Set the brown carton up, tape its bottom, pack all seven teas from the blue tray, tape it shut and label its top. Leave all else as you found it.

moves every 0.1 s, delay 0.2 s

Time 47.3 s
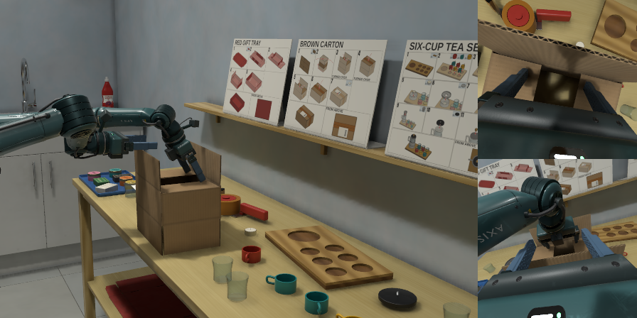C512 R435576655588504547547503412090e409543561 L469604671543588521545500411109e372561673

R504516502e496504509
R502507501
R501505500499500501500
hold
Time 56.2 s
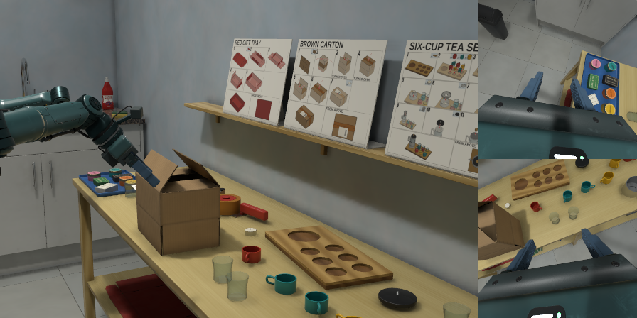C512 R452581565563574522533500406090e393541481 L321589767461572557582498558055e273565712

L440511514499476500500
L442511513499477500500
L460508508499484500500
L485503503
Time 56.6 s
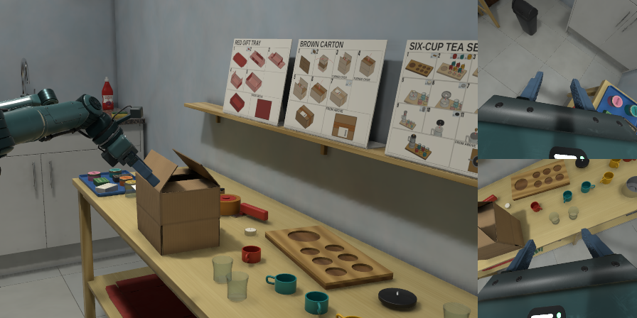C512 R452580565563574522533500406090e393540481 L295594774444574538555499583055e266568709

hold
L502499500
hold
hold
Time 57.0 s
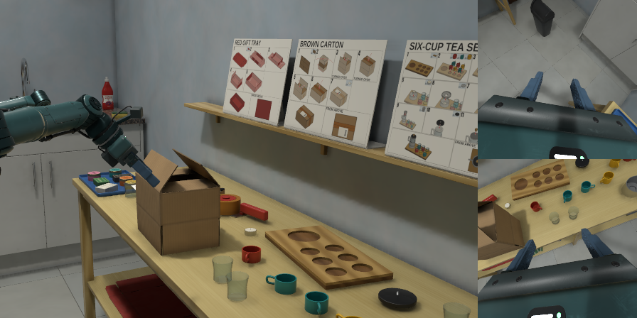C512 R452581565563574522533500406090e393540481 L284596776439574528543500590055e265568708

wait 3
B501500498
B504500493
B509499483
B515498472
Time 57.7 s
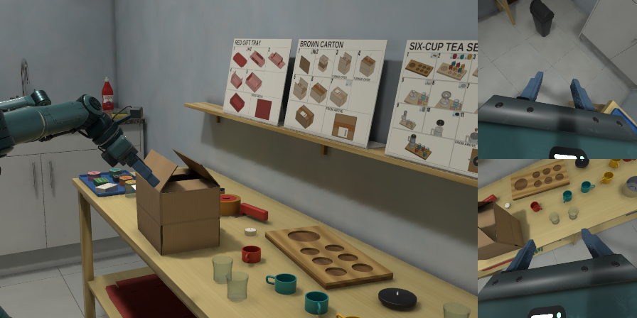C512 R452580565563574522533500406090e393540481 L285596776440574529543500590055e265568708

B521497462
B526497454
B531497445
L501500500 B534496437
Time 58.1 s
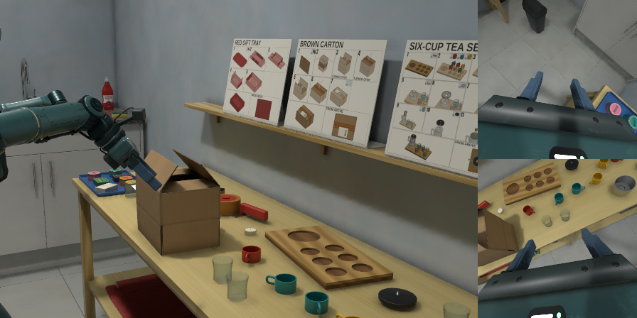C512 R456580555565574517526500403090e391540476 L306596778442574533550500587055e281568712

B537495431
B540494427
B542493424
B543493420
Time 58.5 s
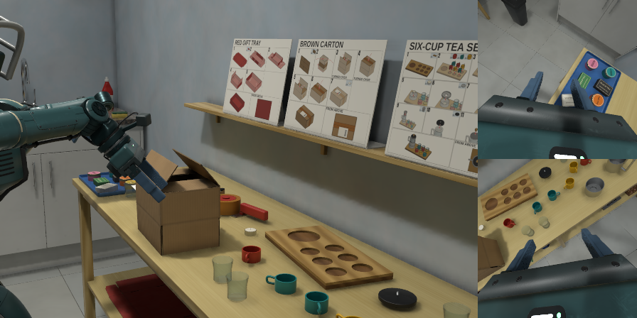C512 R463580532567574505508500400090e385540465 L356596778449574543565500576055e320568718

B544493419
B544493419
B543494422
B540494426
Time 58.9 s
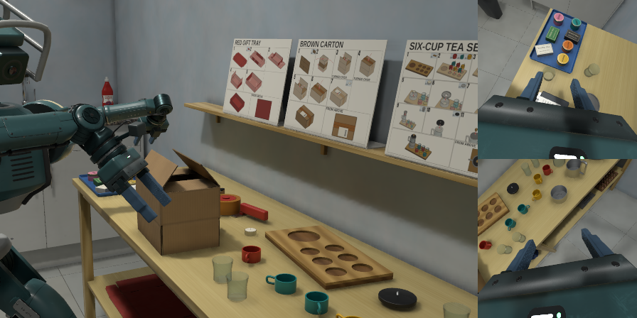C512 R465580500566574489484500401090e374541453 L420596764461574554581500559055e370568714

L499500501500500499500 B538494429
B535495435
B532496441
B528497449
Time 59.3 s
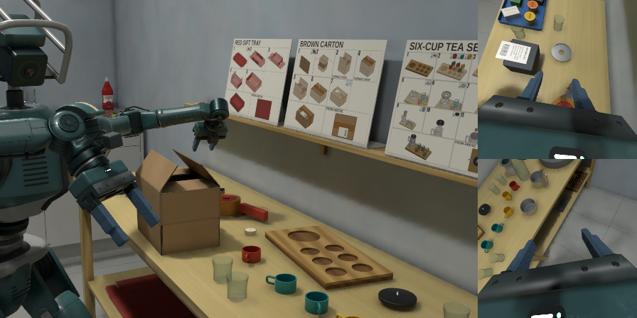C512 R461581469562574475462500407090e361541445 L476596737474574562592500539055e416568700

B523497458
B518498467
B512499477
B507499488
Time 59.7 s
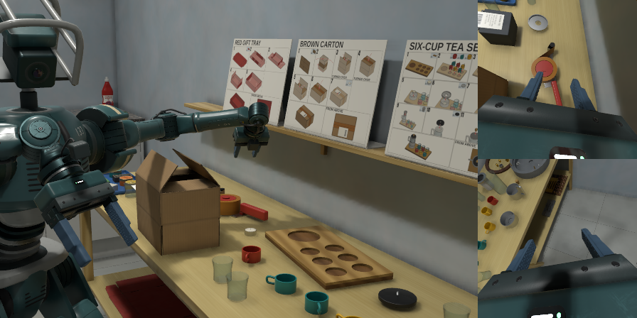C512 R453581449557574465448500415090e351541441 L511596711484574565597500524055e446568684

hold
hold
hold
L500500500
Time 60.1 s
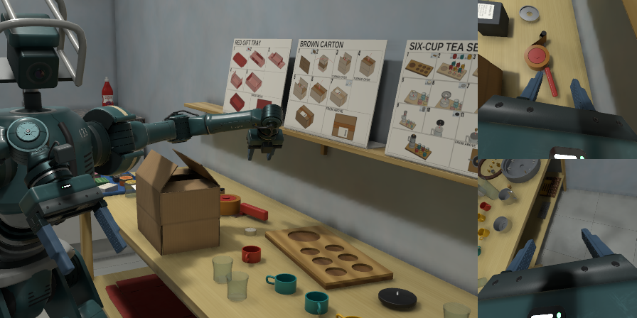C512 R451581443555574463444500417090e348540439 L520596703487574566598500519055e453568678

hold
hold
hold
L497521498498491499500
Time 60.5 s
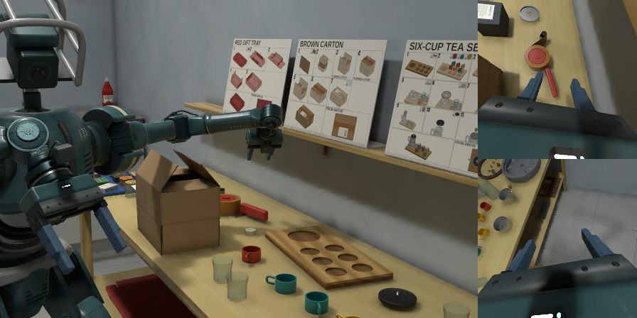C512 R450581443555574463444500417090e348540439 L519596703487574566598500519055e453568678

L493541496496482498500
L492549495496479498500
L492548495496479498500
L493548494495479497500
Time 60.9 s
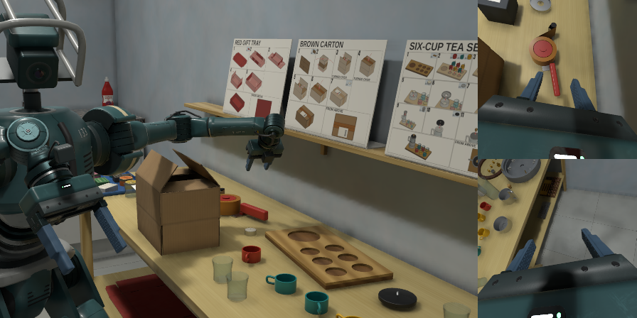C512 R451581443555574463444500417090e348540439 L518608702478577560593499536055e455568678

L494545494495480497500
L496528496497487498500
L498510499
hold
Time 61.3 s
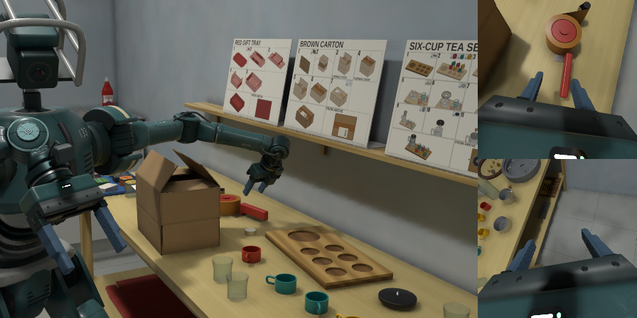C512 R451581443555574463444500417090e348540439 L515627699464581546579500562055e460567675

hold
hold
hold
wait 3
L503512512
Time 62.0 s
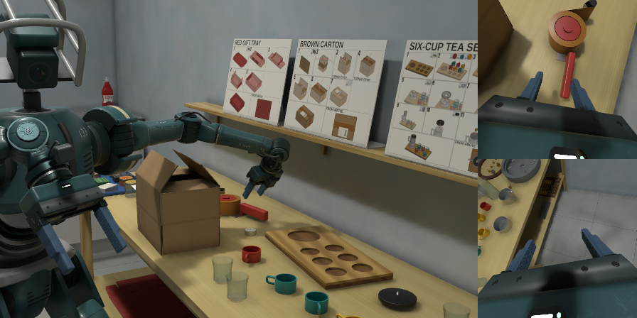C512 R450581443555574463444500417090e348540439 L515628699464582545578500563055e461567674

L505524523
L504529526
L501528524
L495528521
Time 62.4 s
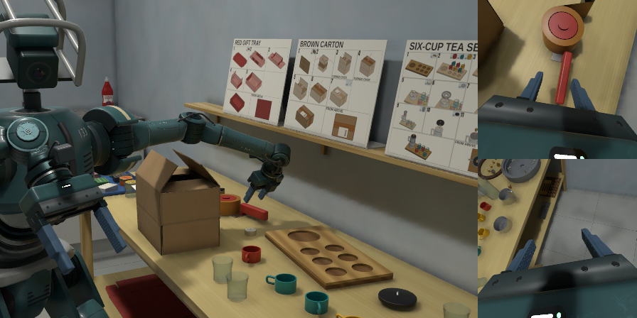C512 R451581443555574463444500417090e348540439 L516635705464582545578500563055e464567672

L490527518
L490523514
L492517510
L496509505
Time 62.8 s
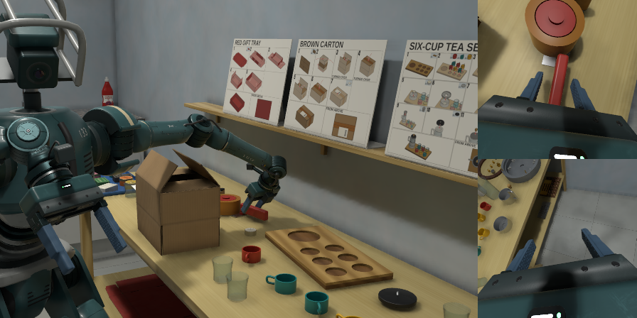C512 R451581443555574463444500417090e348540439 L513647714464582545578500563055e469568668

L499503501
hold
L500500500500500500460
L500500500500500500460
L500500500500500500460
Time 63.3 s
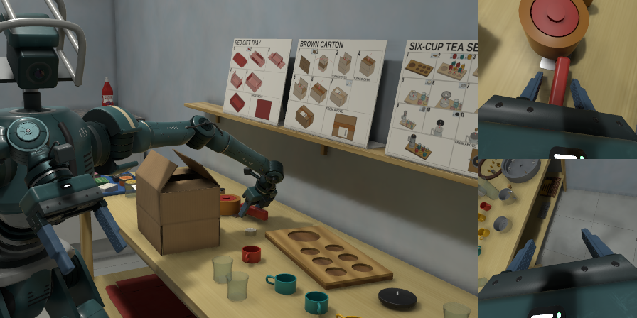C512 R450581443555574463444500417090e348540439 L512651716464582545578500563055e470569667

L500500500500500500460
L500500500500500500464
hold
hold
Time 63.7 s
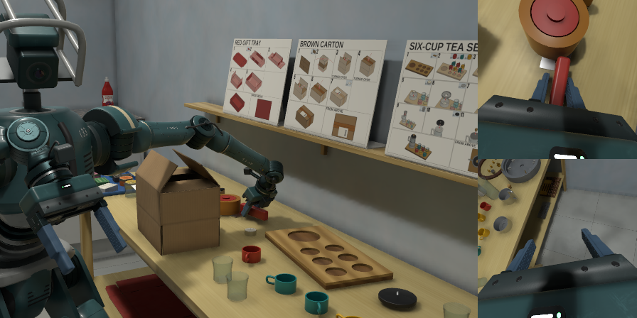C512 R450581443555574463444500417090e348540439 L512651716464582545578500563027e470569667

hold
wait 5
L499500499
hold
hold
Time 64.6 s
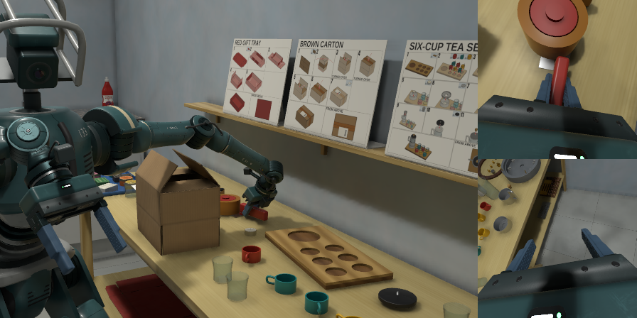C512 R450581443555574463444500417090e348540439 L512651716464582545578499563022e470569668

hold
L498478498
L496456496500500501500
L494444497501502501500
L494444496502505502500
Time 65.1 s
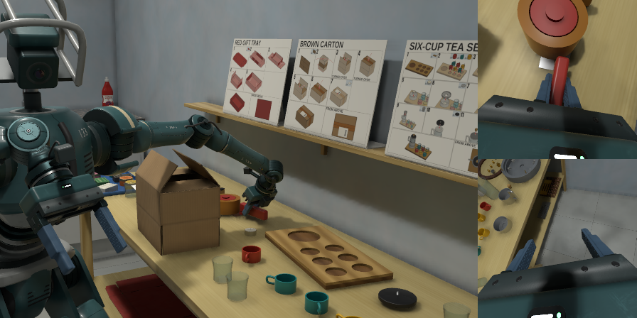C512 R451581443555574463444500417090e348541439 L512648715465582544578500562022e468568670

L494443495502508502500
L492443494502510502500
L489445494502512502500
Re500500500 L486448494502513502500e473490510
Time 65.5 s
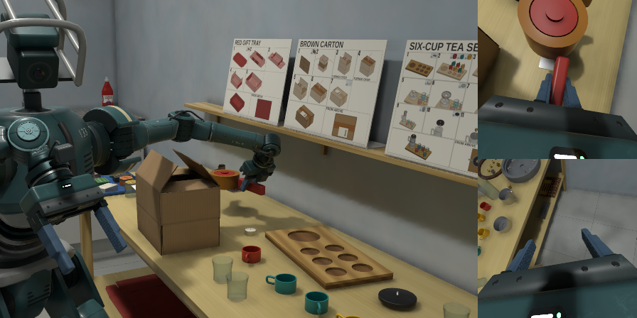C512 R451581443555574463444500417090e348540439 L510624713467581548583500556022e454566678

L485450495502514501500e473481508
L486452495502514501500e475475506
L491468496501509501500
L497489498501503501500
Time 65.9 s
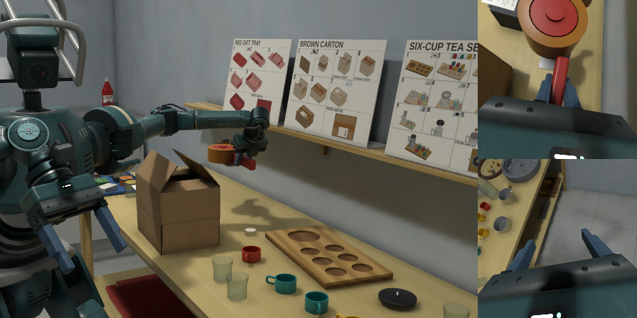C512 R451581443555574463444500417090e348541439 L504601711477580556592499539022e441562683

hold
L501500500
hold
L500498500502500501500
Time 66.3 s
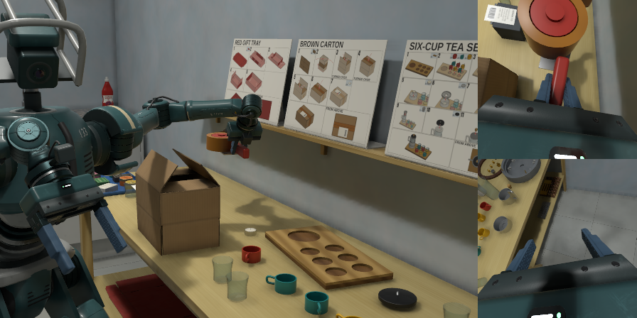C512 R451580443555574463444500417090e348540439 L502593710481579558595500531022e437558684

B499500502
B495500509
B489501519
B483501530
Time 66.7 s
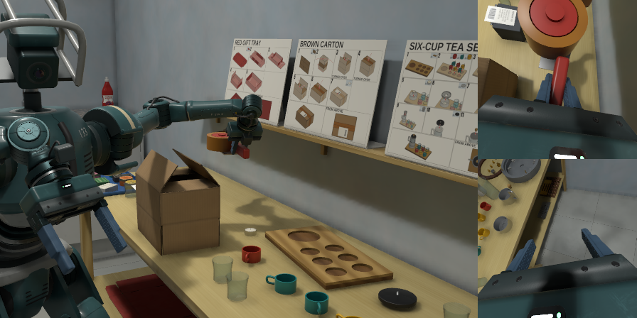C512 R451581444556574463445500417090e349540440 L501593711481579558595500531022e436558684

B478501539
B473500548
B469500556
B465500563
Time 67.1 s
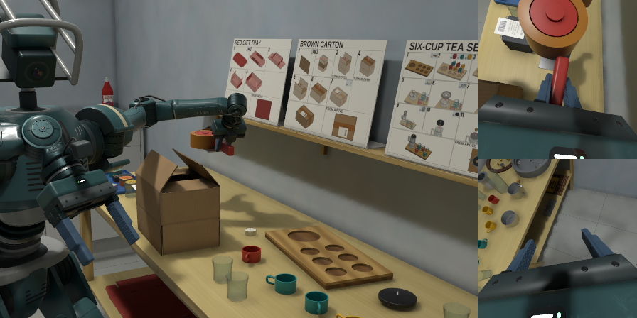C512 R455581454558574467451500413090e354540441 L484593724476579557592500539022e422558692

B462500569
B460500574
B457500578
B456499580
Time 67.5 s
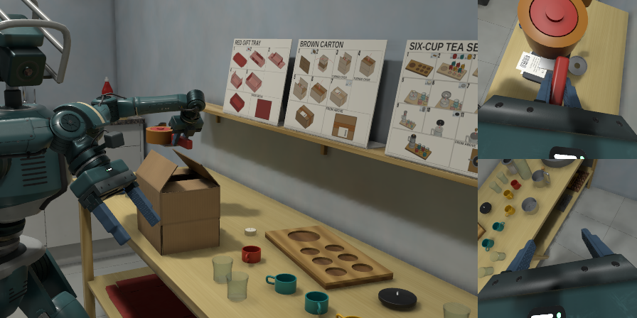C512 R462581478563574479468500405090e365540447 L441593749466579551583500555022e386558706

B456499580
B456499581
B457500579
B458500577
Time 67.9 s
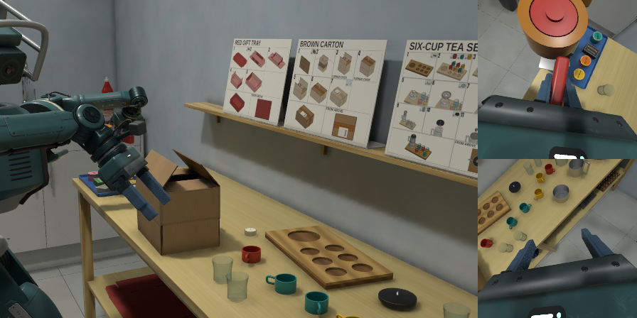C512 R465580510567574494492500400090e378540456 L379593768455579542568500574022e336558713

B460500571
L501498499501500502500 B463500565
B467500559
B472500552
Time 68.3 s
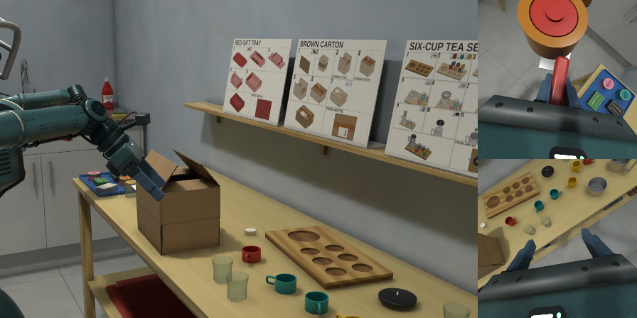C512 R460580541566574510515500401090e387540469 L318593772447579530549500587022e288558709

B477501544
B481501535
B486501525
B492500514
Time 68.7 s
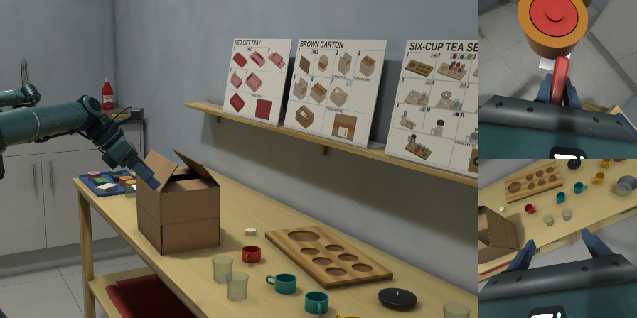C512 R452580563563574521532500405090e393540480 L272593766442579521533500594022e252558698

hold
hold
hold
hold
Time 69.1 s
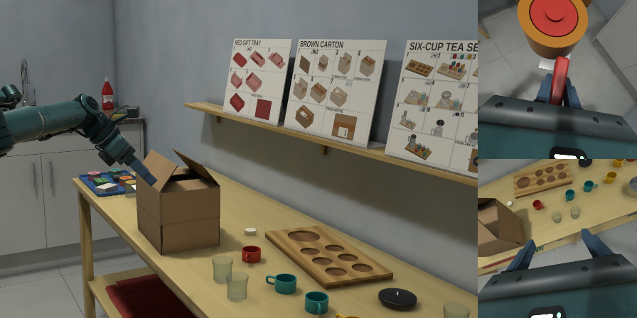C512 R450580567563574523535500406090e394540481 L262593763441579519530500595022e247558695

hold
hold
L523492502500512502500e503491501
L546486505500525502500e507482503
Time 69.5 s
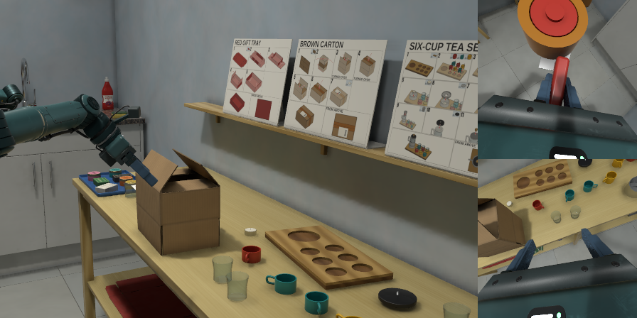C512 R450580567563574523535500406090e394540481 L263593764441579519530500595022e247558696

L557484506500530502500e510481505
L556485506500529501500e510489506
L556486506501529501500
L557485505501530502500
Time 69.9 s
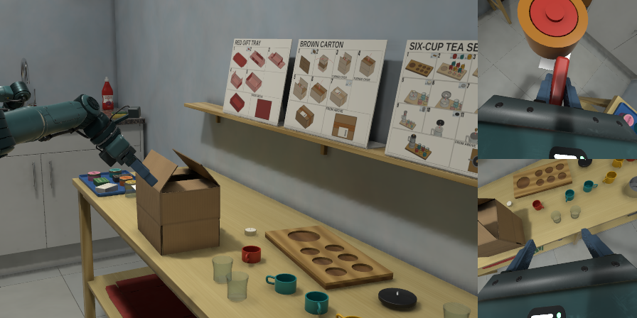C512 R450581567563574523535500406090e394540481 L278589765448578535556500583022e250552697

L557484504501530502500
L556484503500529502500
L555485502500529503500
L554485500501529505500
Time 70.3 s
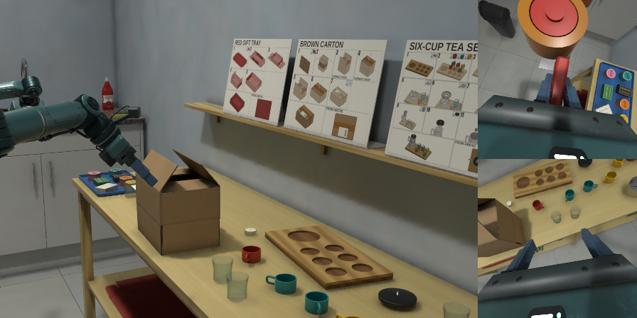C512 R450581567563574523535500406090e394540481 L303583767468577555587501550022e255552701

R500498500 L552485498501528507500
R500496499 L548485497501527508500
R500494500 L546486495501526509500
R500493500 L544486494502526510500
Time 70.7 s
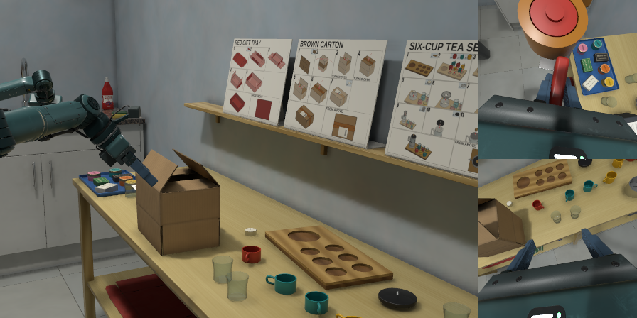C512 R450580567563574523535500406090e394540481 L326577767489576564599507509022e264557707

R500493500 L542487493502526511500
R500493499 L541486492502526513500e530512509
R500494499 L540486491504526513500
R500494499 L539486490505526513500
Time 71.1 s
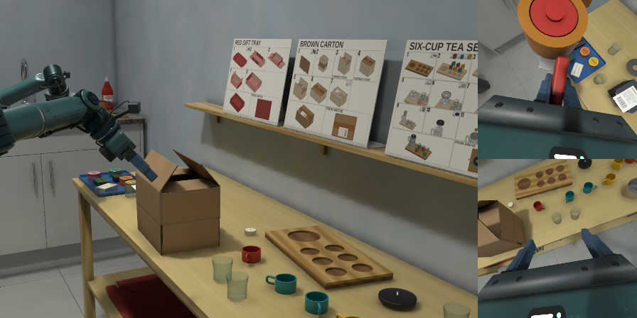C512 R450577567563574523535500406090e393540481 L345572765504575566593522470022e278564713

R500494499 L537487489507526513500
R500493500e499499500 L536486490508526513500e519500502
R500495500e499500501 L532487490510526511500e512498501
L529487490510524509500
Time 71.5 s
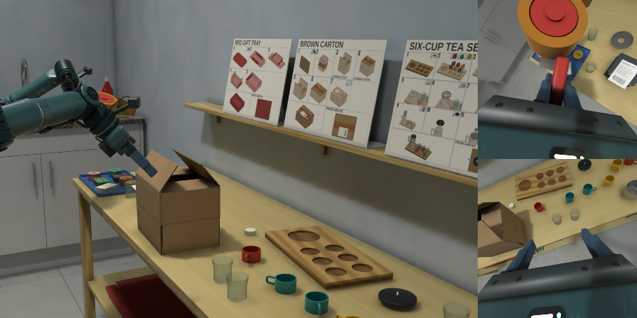C512 R450575567563574523535500406090e393538481 L362566761515573566568541439022e291567715

L527488490511523509500
L527488490512524508500
L525489490513524507500
L524489490514524506500
